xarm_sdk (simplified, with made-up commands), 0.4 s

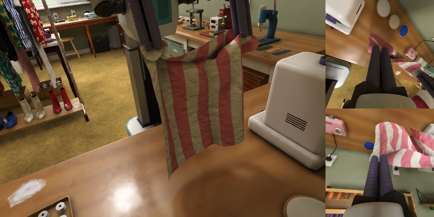R 819 -322 1111, 32 3 -95, -83 50 -26, 8. L 820 -105 1092, 43 -13 -89, 67 -61 42, 8. Camera 1148 -458 1202, -78 33 -54, 45 89 -10
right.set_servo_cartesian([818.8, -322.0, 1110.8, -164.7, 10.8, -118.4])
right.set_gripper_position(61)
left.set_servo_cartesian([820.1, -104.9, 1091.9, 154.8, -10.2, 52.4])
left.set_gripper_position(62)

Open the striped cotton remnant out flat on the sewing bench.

right.set_servo_cartesian([917.5, -314.7, 1097.6, -151.5, 21.1, -115.0])
right.set_gripper_position(33)
left.set_servo_cartesian([913.6, -98.3, 1077.5, 136.1, -17.0, 56.9])
left.set_gripper_position(31)
